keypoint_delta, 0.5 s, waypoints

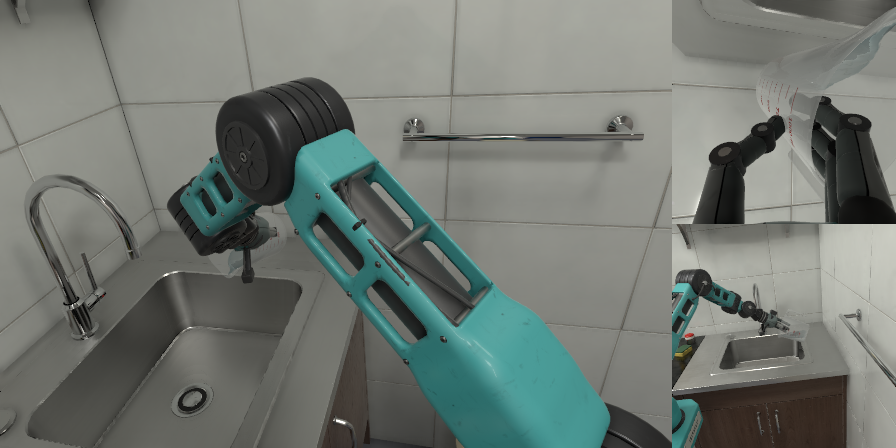R -190 438 759, 1 59 81, -100 7 -3, 0, tips 0 -5 120, 19 11 122, 0 7 123, -19 10 124. Camera 604, -4 48 87, 100 8 0

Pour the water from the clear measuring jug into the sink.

R498534484478445530479449526t500521487i500492497m500485492r500483491
